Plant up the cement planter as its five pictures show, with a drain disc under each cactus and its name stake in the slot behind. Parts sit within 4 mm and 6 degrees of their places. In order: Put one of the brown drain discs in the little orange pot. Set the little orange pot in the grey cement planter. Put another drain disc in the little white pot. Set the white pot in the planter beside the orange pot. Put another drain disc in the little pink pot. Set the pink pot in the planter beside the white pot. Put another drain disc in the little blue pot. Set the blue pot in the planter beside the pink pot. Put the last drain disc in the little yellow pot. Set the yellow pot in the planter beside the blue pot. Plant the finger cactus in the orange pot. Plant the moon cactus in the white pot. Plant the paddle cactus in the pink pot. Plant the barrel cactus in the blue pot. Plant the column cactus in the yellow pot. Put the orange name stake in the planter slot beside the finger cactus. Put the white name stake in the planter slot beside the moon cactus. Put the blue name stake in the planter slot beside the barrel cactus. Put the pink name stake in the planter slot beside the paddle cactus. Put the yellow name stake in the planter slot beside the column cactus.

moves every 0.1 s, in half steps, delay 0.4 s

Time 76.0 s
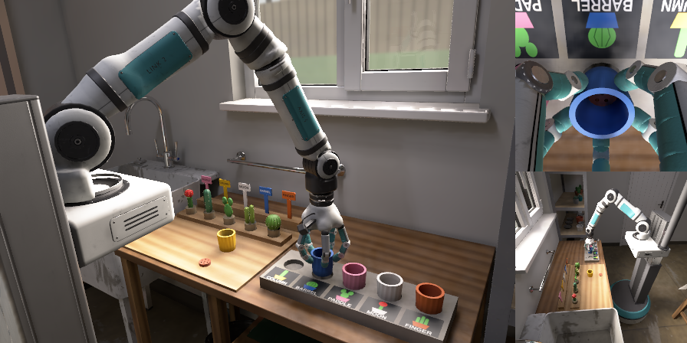C518 R533630473500600500499500600051t500467646i532489646m520527646r480528646l469490646e484480449

R499508499
R499504499
hold
hold
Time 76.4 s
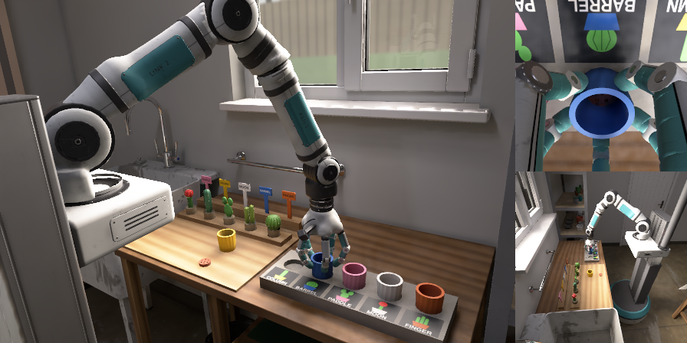C518 R533634473500600500499500600051t500467646i532489646m520527646r480528646l469490646e486483450

Rt500506498i492502497m495493497r505494497l507502497
Rt500499500i499500500m500499500r500499500l501500500
Ri501500500m500501500r500501500l499500500
Rm500501500r500501500
Rt500499500i501500500m500501500r500501500l499500500
Rm501501500r499501500l499500500
Rt500495500i504498500m503504500r497504500l495498500
Rt500495500i505498500l494498500
Ri504499500m502503500
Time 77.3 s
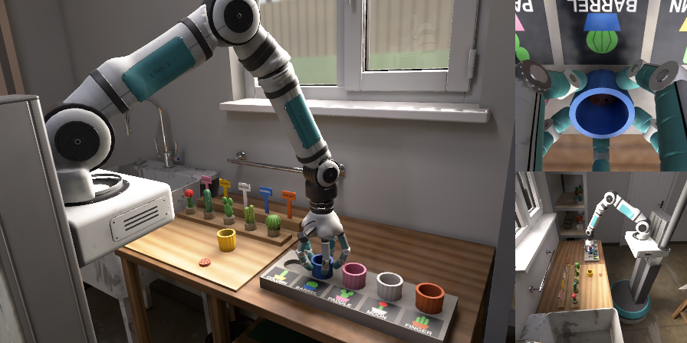C518 R533635473500600500499500600056t500465646i534489646m522529647r479530647l467489647e486484450

Ri501500500m500501500r499501500l498499500
hold
hold
hold
hold
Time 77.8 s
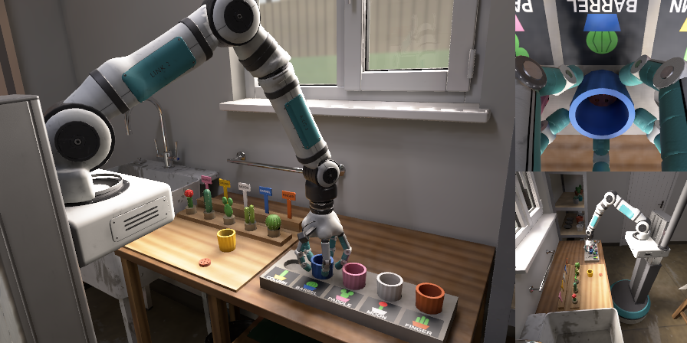C518 R533635473500600500499500600065t500460647i538487646m524533647r476533647l462487647e486484450

R497498500
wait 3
R499478499t500503500i497501500m498497500r502497500l503501500
R497452500t500505500i496502500m497495500r503496500l505502500
R487428505i496502500m497496500r503496500l505502500
R472420510t500505500i496502500m497495500r503496500l505502500
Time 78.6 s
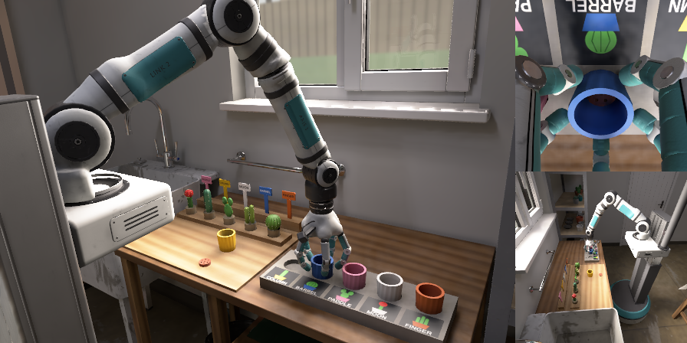C518 R533635473500600500499500600065t500460647i538487646m524533647r476533647l462487647e486484450

R446438518t500504500i496501500r503496500l504501500
R422464529t500503499i495501498m496495498r503496498l505502498
R411492535t500501500i499500500m499499500r500499500l501500500
R408512535t500501500i499500500m498498500r501499500l502501500
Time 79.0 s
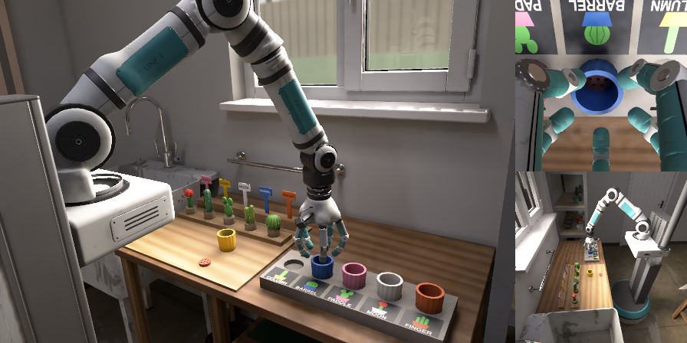C518 R531623474500600500500500600056t500464646i534489646m521529647r479529647l466489647e482477449

R408522535t500505499i494502499m496495498r504495499l506502498
R408524535t500499500i501500500m500501500r500501500l499500500
R407522533t500499501i500500501r500501501l499500501
R407522533t500498501r498502501
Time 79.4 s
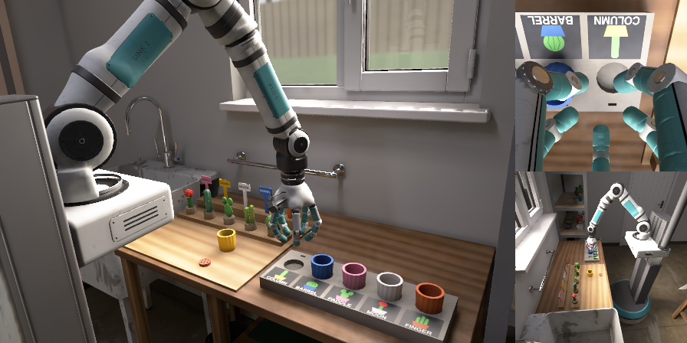C518 R514618480500600500499500600048t500468646i531490646m518525646r481526646l470490646e471468451

R408522535
R408522535
R409522533
R409522533
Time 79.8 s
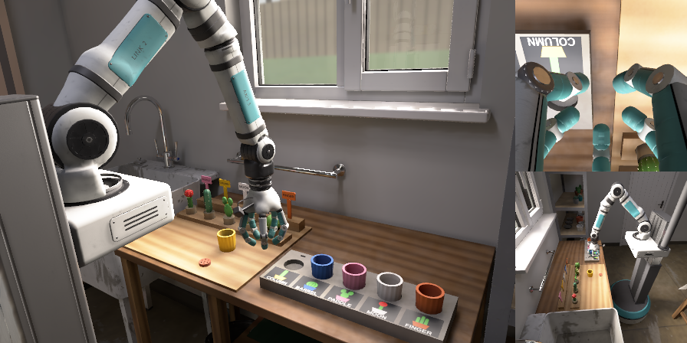C518 R493623488500600500500500600047t500468647i530490646m518525646r482526646l470491646e464467459

R409522533
R409524533
R418526530
R430530525
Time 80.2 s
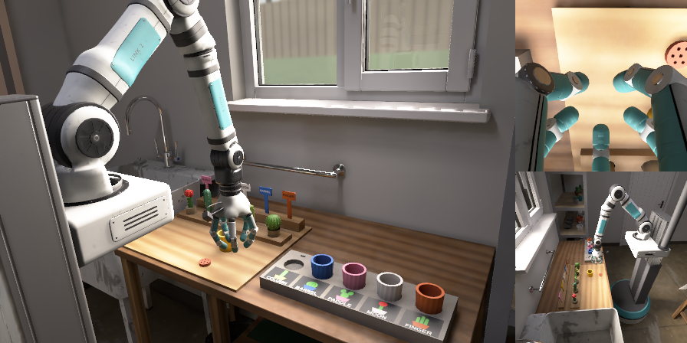C518 R473628496500600500500500600048t500468647i530490647m518526646r481526647l470490647e456468468

R460534514
R486534503
R500520497
hold
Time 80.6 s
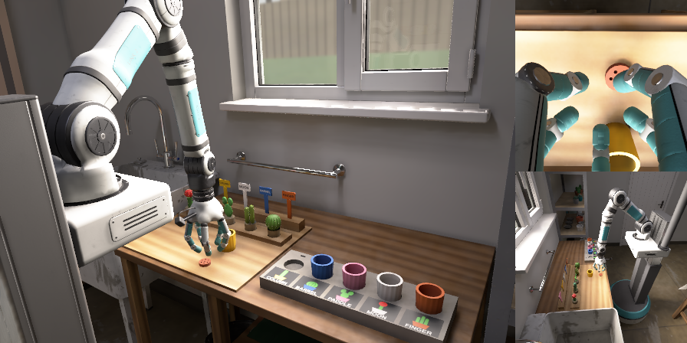C518 R454634503500600500499500600048t500468647i530490647m518526646r481526647l470490647e445472479

hold
hold
hold
hold
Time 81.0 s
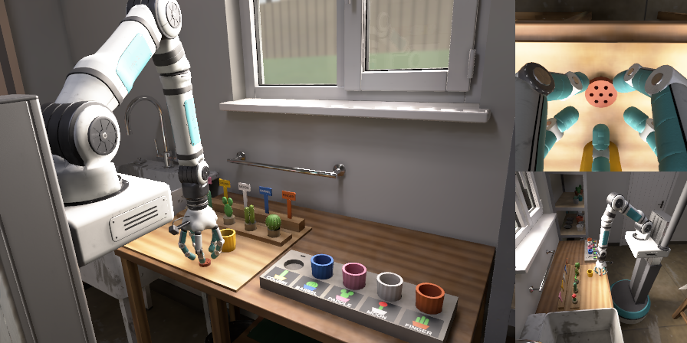C518 R450640504500600500500500600048t500468647i530490647m518526646r481526647l470490647e443478484

R501498499
R503498497
hold
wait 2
R500516500
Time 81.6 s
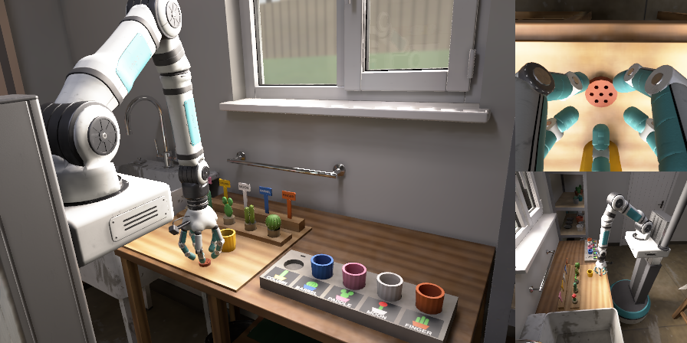C518 R450640504500600500499500600048t500468647i530490647m518526646r481526647l470490647e443478484

R500530500
R501528499
R500520497
hold
R500502497
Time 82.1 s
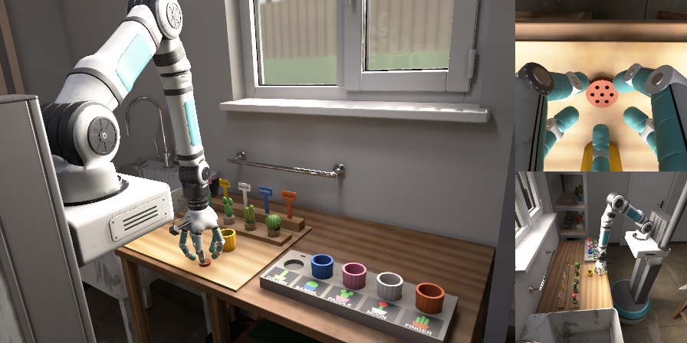C518 R450642504500600500499500600048t500468647i530490647m518526646r481526647l470490647e444479485

Rl499499500
R500502497500502500500i501500500
hold
hold
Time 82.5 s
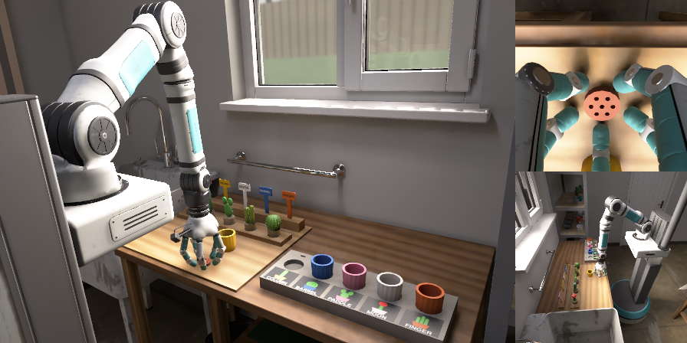C518 R450646504500600500499500600048t500468647i530490647m518526646r481526647l470491647e444483487

Rt500502500i499500500m500499500r501499500l501500500
Rt500505500i496501500m498496500r503496500l504501500
hold
Rt500505500i496501500m497496500l504501500
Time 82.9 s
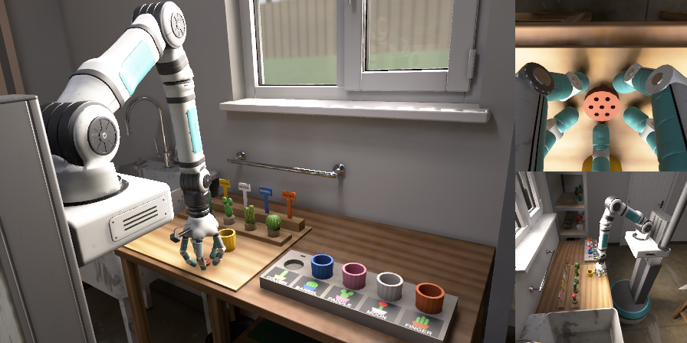C518 R450646504500600500500500600047t500468647i530490646m518526646r481526646l470490646e444483487

Rt500505500i496502500m497496500r503496500l504501500
Rt500505500i496502500l504501500
Rt500505500i496502500m497496500r503496500l504501500
Rt500503500i495501500m497496500r503496500l504501500
Rt500500499i499500500m500501500r499500500l505502500
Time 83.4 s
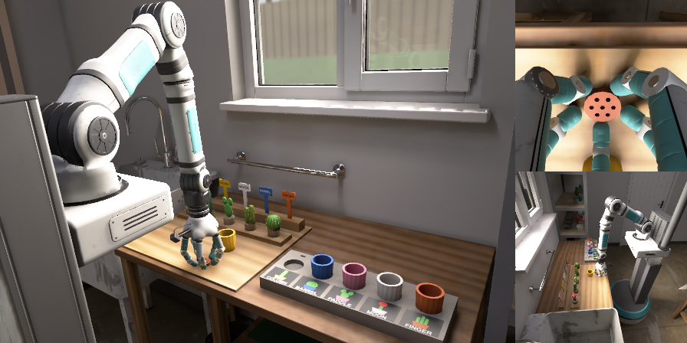C518 R450646504500600500500500600039t500473647i526491646m516522646r484522646l474492646e444483487

Rt500504498i496501498m497497498r502497498l504501498
Rt500507497i492503496m495494496r505493496l507503496
Rm495493496
hold
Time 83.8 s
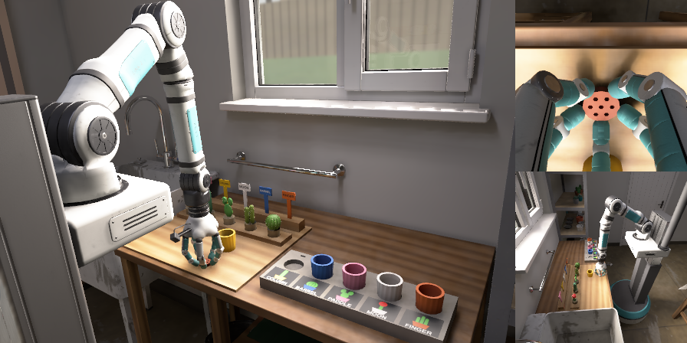C518 R450646504500600500500500600033t500476647i523493647m515520647r486520647l477492647e444483487

Rr505494497
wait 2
R501492499
R501480499
R500464497
R501452499
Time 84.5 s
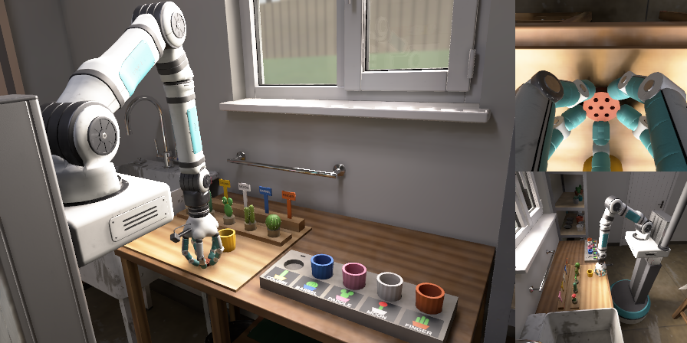C518 R450646504500600500500500600031t500477646i522493646m514519646r486520646l478493646e444483488

R510440512
R522434529
R539452549
R552476567
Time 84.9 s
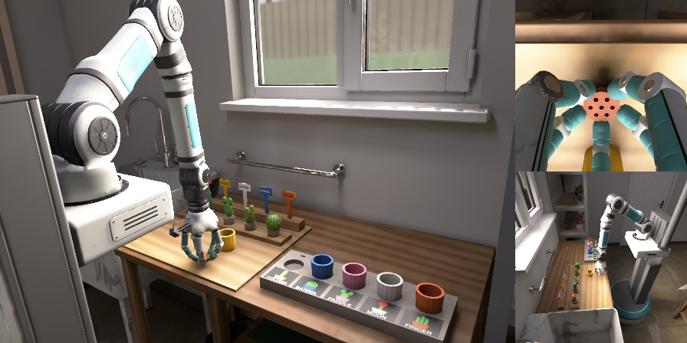C518 R450641504500600500500500600031t500477647i522493646m514519646r486520646l478493646e443479485

R557488571
R551492563
R533508538
R515520516
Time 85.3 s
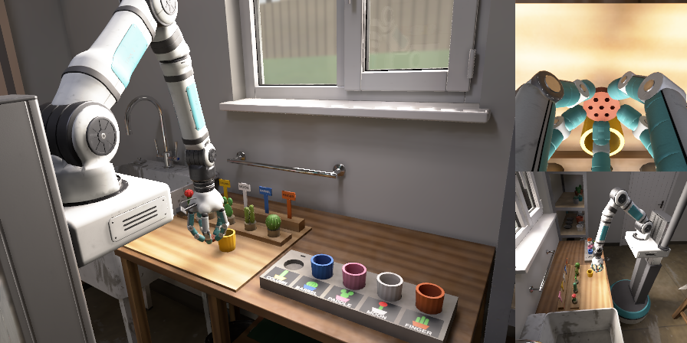C518 R457629513500600500500500600031t500477647i522493646m514519646r486520646l478493646e443471479

R504516504
hold
hold
hold
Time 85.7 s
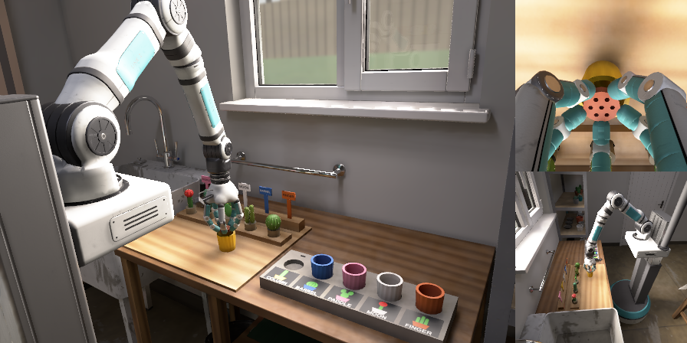C518 R466630525500600499500501600031t500477647i522493646m514519646r486520646l478493646e447476482

hold
Rt500504499i495502498m496495498r504495498l505501498
Rt500501499i498501499m499498499r501498499l502500499
Rt500499500i501500500m500501500r500501500l499500500
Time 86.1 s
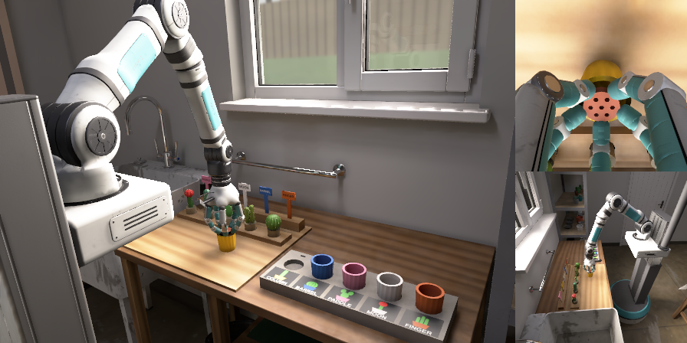C518 R466632526500600500500500600031t500477647i522493646m514519646r486520646l478493646e447478483

hold
Rt500499500i501500500m501501500r500501500l499500500
Rt500499500r499501500l499500500
Rt500497500i503499500m502502500r498502500l497499500
Rt500493500i506498500m504505500r496505500l494498500
Rt500490500i509496500m506508500r494508500l491497500
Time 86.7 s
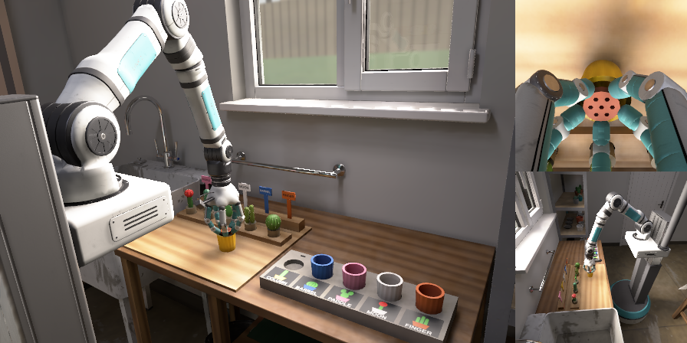C518 R466632526500600500500500600034t500476647i524493647m515521647r485521647l476493647e447478483

Rt500489500i511496500m507510500r493509500l489496500
Rt500489500i512496500m507510500r493510500l488496500
Rt500490500i510497500m506508500r494508500l490496500
Rt500494500m503505500
